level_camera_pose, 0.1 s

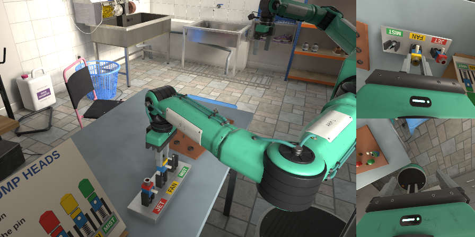R 419 325 1254, 0 100 0, 66 0 75, 110. L -33 513 627, 0 100 1, -43 1 -90, 25. Camera 642, 2 50 86, 100 -3 0
R605581563500600500566500575110 L492628407500600501457501410025

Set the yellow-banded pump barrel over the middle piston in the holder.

L491629407500600501457501410021
